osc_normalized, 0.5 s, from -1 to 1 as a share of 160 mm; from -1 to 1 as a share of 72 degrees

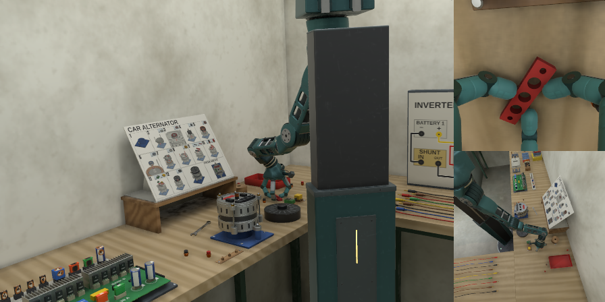R 470 129 -2, 0 0 -100, -21 98 0, 31, tips 0 -24 136, 21 12 136, -21 12 136. Base. Camera -1363 408 552, 98 -5 -18, -6 -100 -6

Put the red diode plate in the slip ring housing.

[0.000, 0.000, 0.000, 0.000, 0.000, 0.000, 0.68, 0.000, 0.015, -0.009, -0.022, -0.016, -0.014, 0.026, -0.018, -0.013, 0.000, 0.000, 0.000]
